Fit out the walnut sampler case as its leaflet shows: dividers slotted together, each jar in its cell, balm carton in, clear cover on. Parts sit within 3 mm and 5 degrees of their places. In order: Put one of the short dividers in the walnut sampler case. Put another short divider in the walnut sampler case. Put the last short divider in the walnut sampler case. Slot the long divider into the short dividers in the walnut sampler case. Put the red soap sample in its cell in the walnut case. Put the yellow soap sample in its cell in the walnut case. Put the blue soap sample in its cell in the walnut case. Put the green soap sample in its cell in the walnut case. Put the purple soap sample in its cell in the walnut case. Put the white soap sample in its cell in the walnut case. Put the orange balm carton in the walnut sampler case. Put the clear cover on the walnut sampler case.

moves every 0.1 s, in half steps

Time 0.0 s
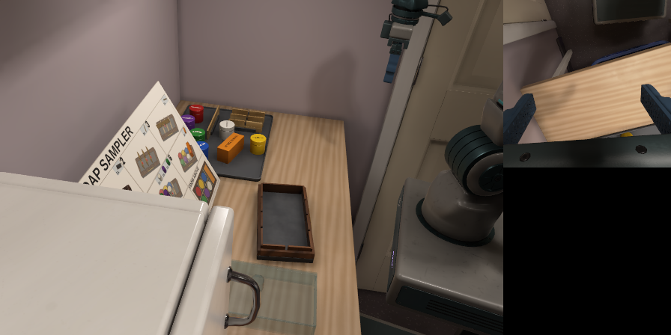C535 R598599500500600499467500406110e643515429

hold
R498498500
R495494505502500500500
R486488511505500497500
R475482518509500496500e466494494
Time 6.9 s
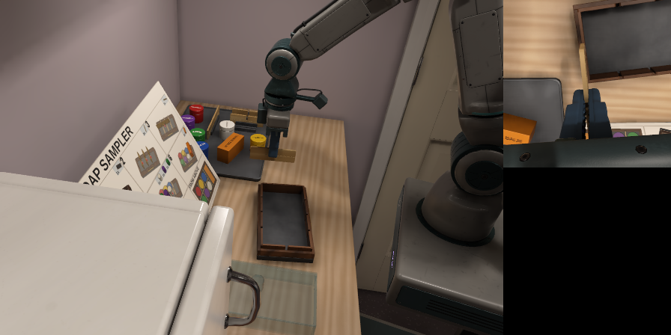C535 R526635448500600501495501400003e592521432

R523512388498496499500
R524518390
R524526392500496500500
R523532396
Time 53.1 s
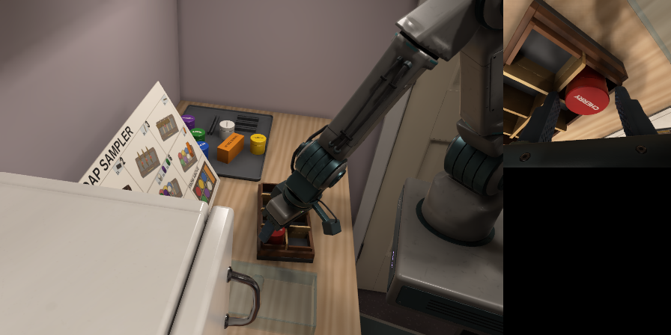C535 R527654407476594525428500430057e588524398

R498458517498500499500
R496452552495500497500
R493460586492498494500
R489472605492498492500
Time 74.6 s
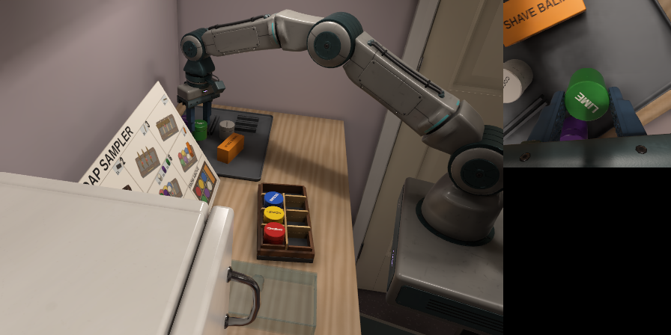C535 R477647500500600500431500428044e551568461

R541430437
R550444425
R555456418e554410457
R558464415
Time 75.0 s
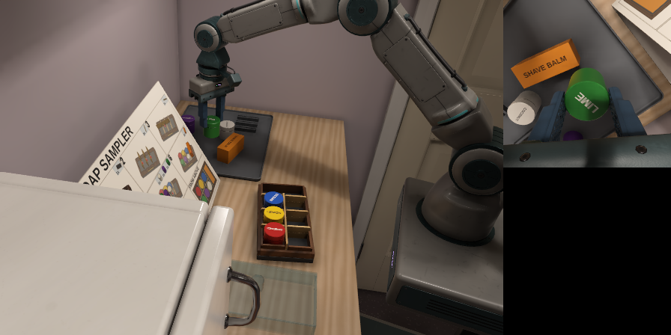C535 R488635484500600500430500428044e561547452

R560472412
R559478410
R557482411500502498500
R560484412
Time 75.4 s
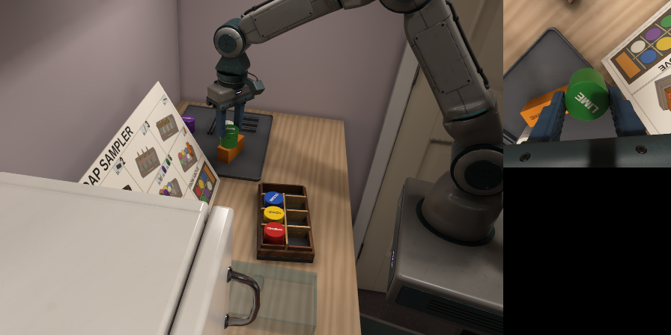C535 R501631465500600500430501429044e573533442

R559488410
R561492408
R559496410
R559498410
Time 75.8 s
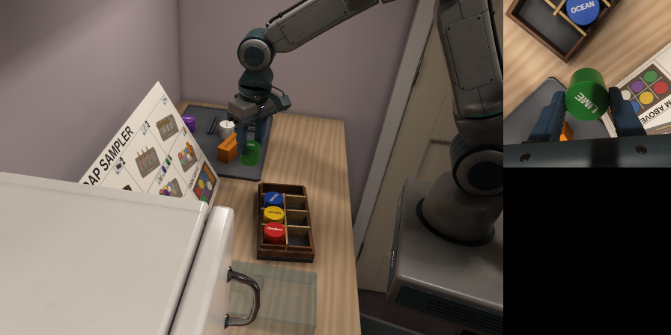C535 R514630446501600500430501429044e584524432

R561500410
R561502408498502500500
R559506410
R559512410
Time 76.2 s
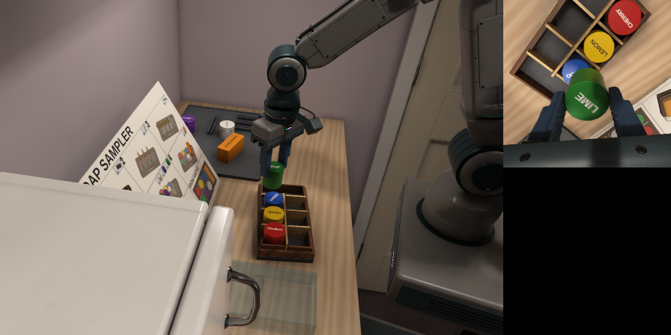C535 R526631427500600500429500430044e595519425

R559518410
R558522413
R549528427
R538534442
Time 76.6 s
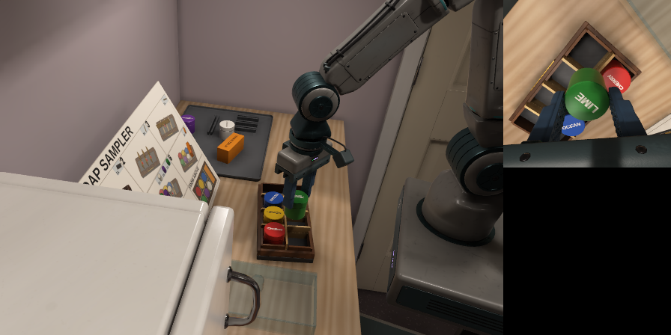C535 R538636410500600500429500430044e601517420

R524532464
R512526483
R503514495500502500500
hold
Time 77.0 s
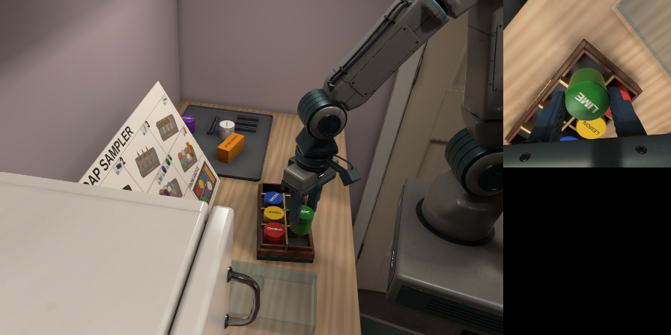C535 R540641406500600500429500430044e598517418

hold
hold
R500510502
R500520502
R500526500
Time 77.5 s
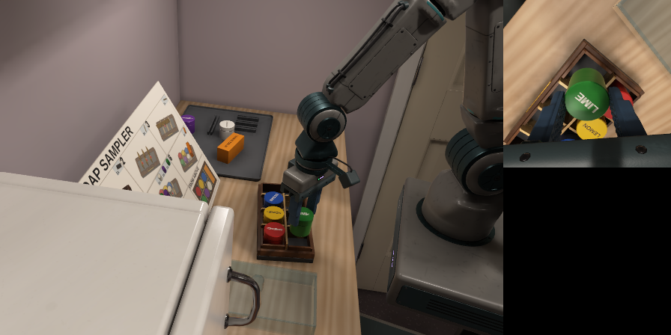C535 R540643406500600500429500430044e596518418

R500526500
R500528500
R500530500
R500532500
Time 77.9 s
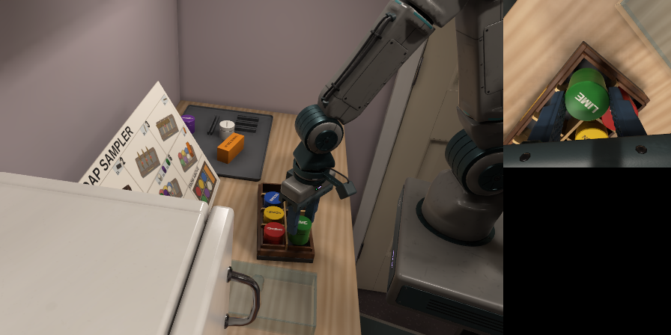C535 R540649406501600500429501430044e591520418

R500530500
R500522502
R502514501
hold
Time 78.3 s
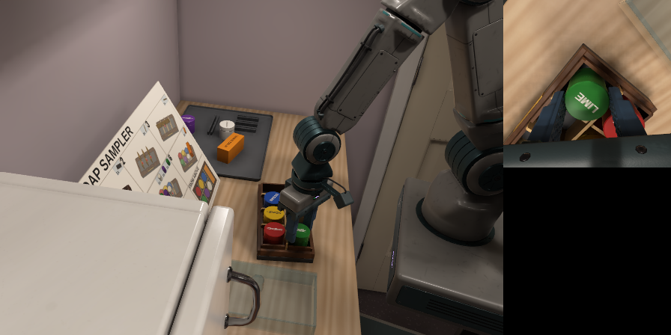C535 R540654406500600500429500430044e587522417

R500502500
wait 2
R500502500500500500514
R500502500500500500513
hold
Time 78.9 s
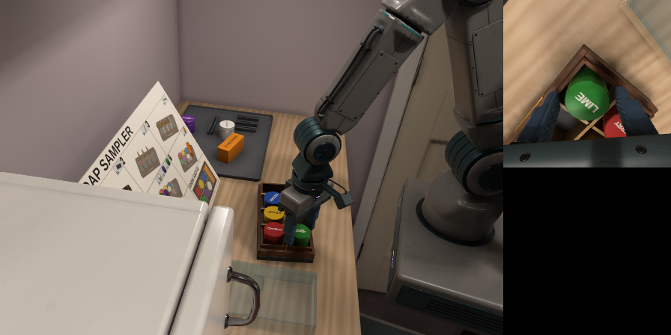C535 R540654406500600500429500430057e587522417

hold
hold
hold
R497478503500498500500
R493456512
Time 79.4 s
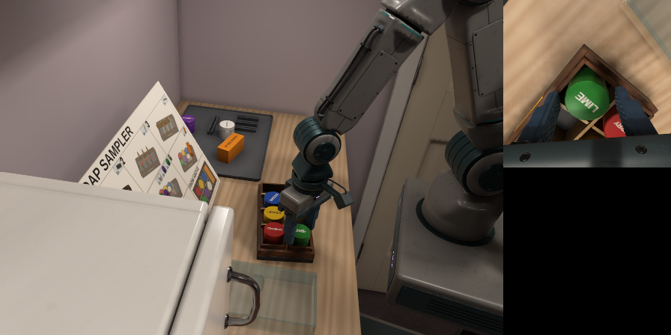C535 R540653406501600500429501430057e588521418

R476448538502496501500
R460452565503494503500
R445460582503492503500
R443470591503492503506
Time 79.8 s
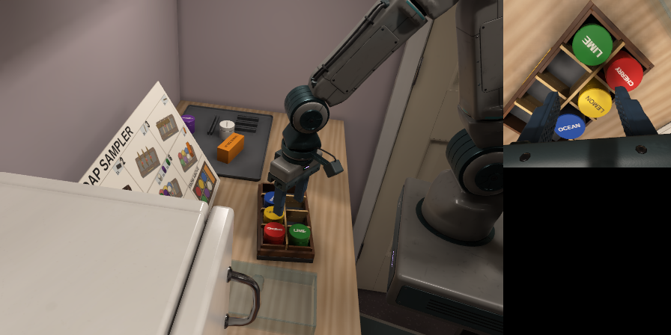C535 R532643418498600502432500427057e593519422

R442480594505492505500
R439484592505492505500
R440486594505494505500
R440488594505494505500
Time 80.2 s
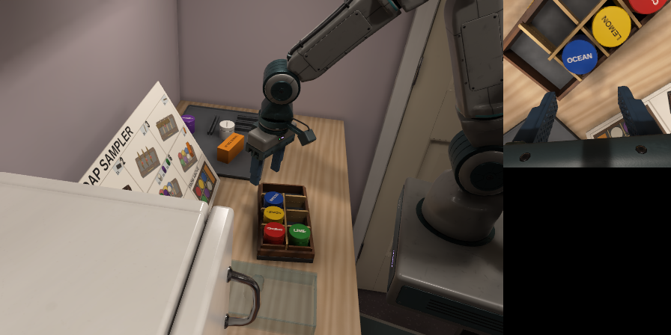C535 R520639438495600504436500423063e588522428

R440492594503492503500
R440494594503492503500
R440496596503492505500
R440496594505492505500
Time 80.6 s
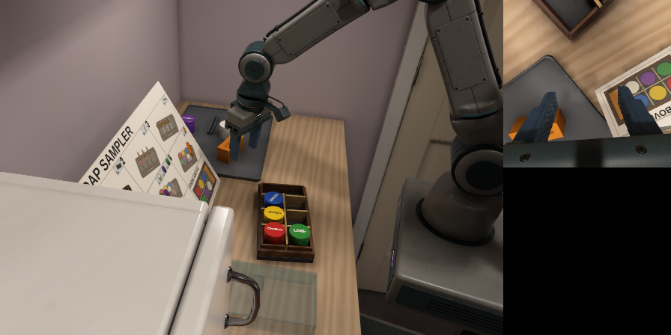C535 R507638458492600506441500420063e580527437

R440498594505492505500
R439500592503492505500
R440502594503492505500
R440504594503494505500e466548555
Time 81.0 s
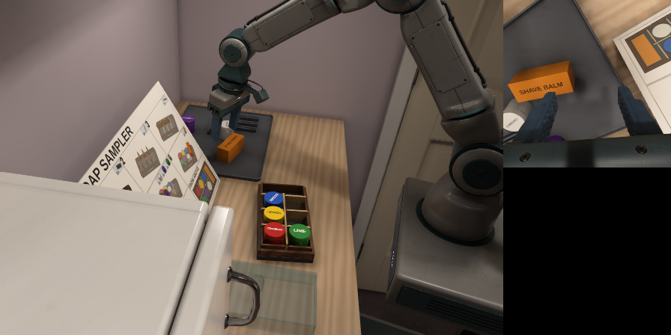C535 R494637478489599508446500416063e572535447

R440506594504494507500
R440508594504492507500
R441510592503492505500
R439512590503492505500
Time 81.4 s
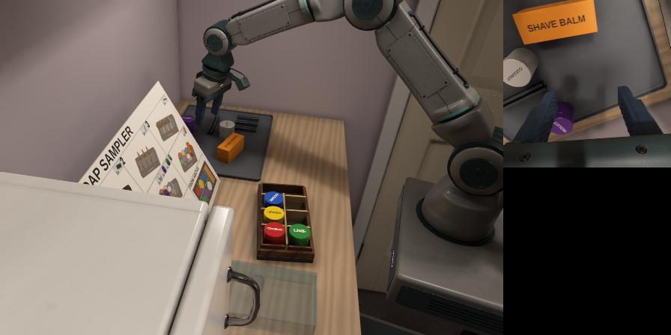C535 R481639498485598509450500413063e564548458

R439518590503492505500
R441522590503492505500
R448528578503494505500
R459530561503496505500
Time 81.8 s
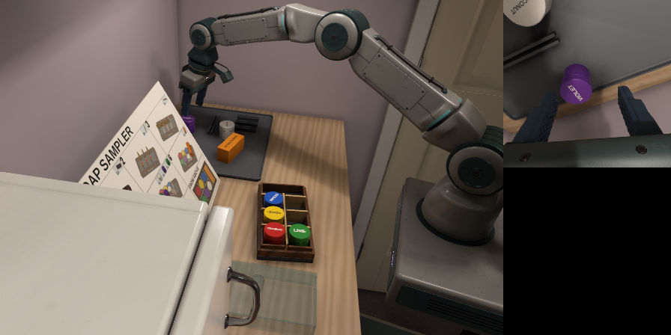C535 R469644517481598510455500411063e555569469

R474528539503496503500
R488524519
R496514507500498502500
hold
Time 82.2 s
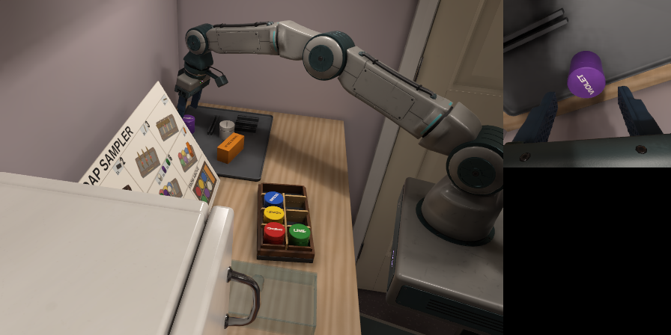C535 R465649522479597510457500410063e552580471

hold
hold
hold
R500514498
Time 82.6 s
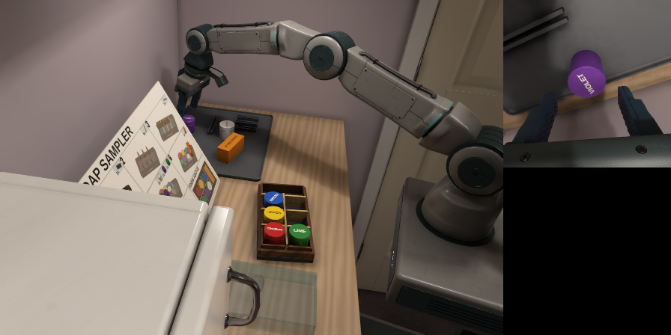C535 R465649522479597510457500410063e552579471

R500528498
R500536500
R500532500500502502500
R500522500
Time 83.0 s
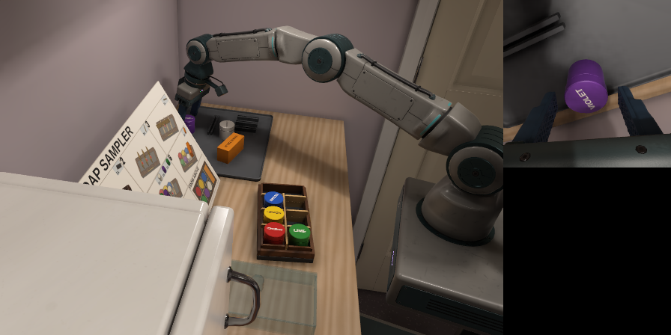C535 R465656522478597510457500410063e552581472

R500508500
hold
R500500500500500500476
hold
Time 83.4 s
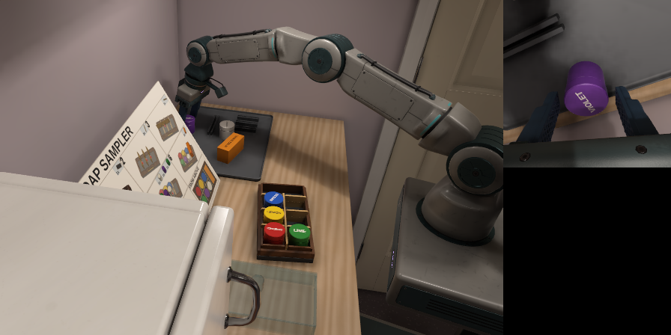C535 R465656522478597510456500410057e552581472

hold
hold
hold
R500502500500500500493
R500502500500500500504
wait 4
R501478498500496500500
R506454492500492500500
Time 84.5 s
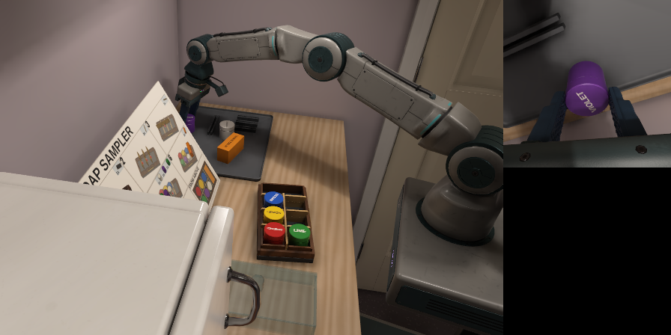C535 R465654522478597510458500409044e552580472

R522436470500484500500
R540436443500476500500
R552442424500472500500
R561456416500470498500
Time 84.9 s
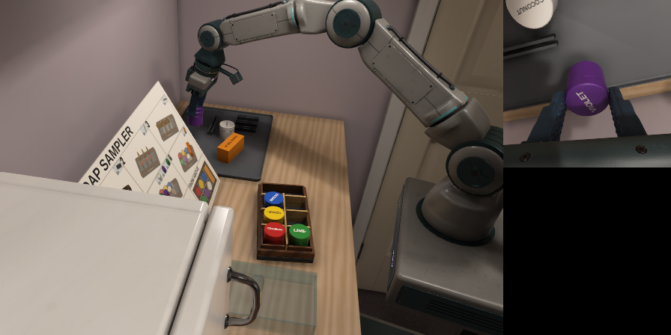C535 R474641509476597506475500403044e561560468

R564468413500470498500
R566474411500470498500
R567478409500472498500
R565482409498470499500
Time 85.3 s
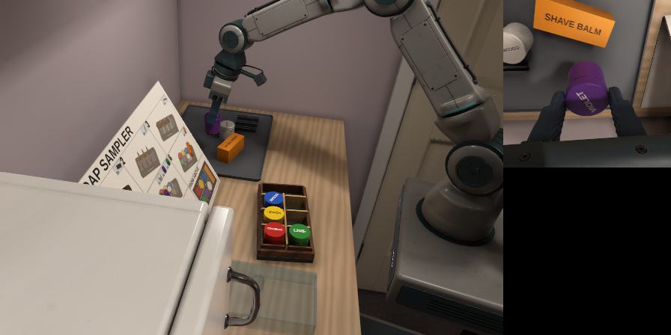C535 R488636490476597502496501400044e573541461

R565486409498470499500
R567488409500470500500
R567492409500470500500
R567494409500470498500
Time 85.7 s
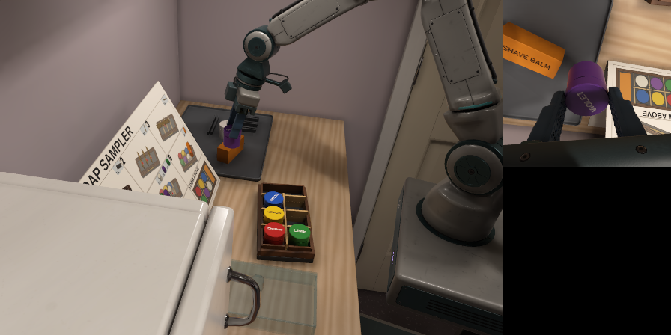C535 R502634471476597496518501402044e586530454

R565496409498472499500
R567496409498472499500
R567498409500470500500
R567500409500470500500
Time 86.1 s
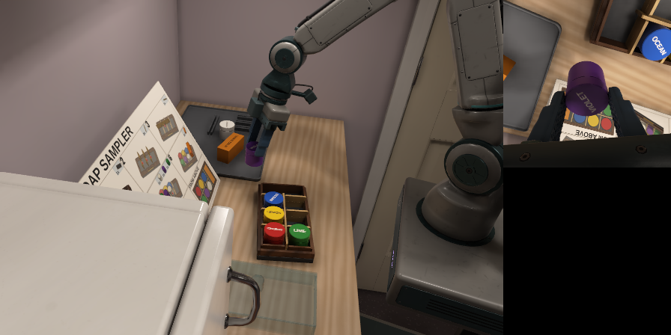C535 R517634451478597491539501408044e596522446

R567502407498470499500
R567504409498470499500
R567508409500470498500
R566512411500472500500
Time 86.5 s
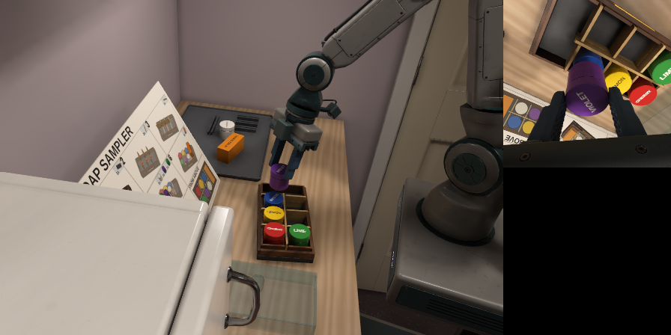C535 R531635431481597486558500419044e605517437

R558516421500474500500
R547520438500478500500
R531522458498484499500
R517518476498490499500
